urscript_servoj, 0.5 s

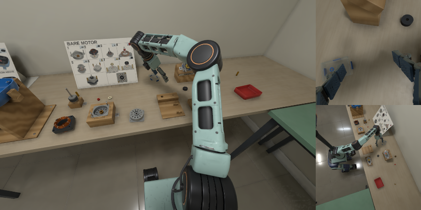R joints -162 -53 -117 69 -75 88 -79, 682 21 77, 25 -43 -87, -86 -50 0, 108. Torso joints 145. Base. Camera 1 126 502, 69 -9 -72, -12 -99 0
servoj([-2.8331, -0.9286, -2.0481, 1.2060, -1.3168, 1.5314, -1.3710])
rq_move(56)
set_torso([0.145])
set_base([0.000, 0.000, 0.0000])

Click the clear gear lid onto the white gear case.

servoj([-2.8293, -0.9250, -2.0465, 1.2113, -1.3160, 1.5300, -1.3691])
set_base([0.091, 0.039, 0.0000])
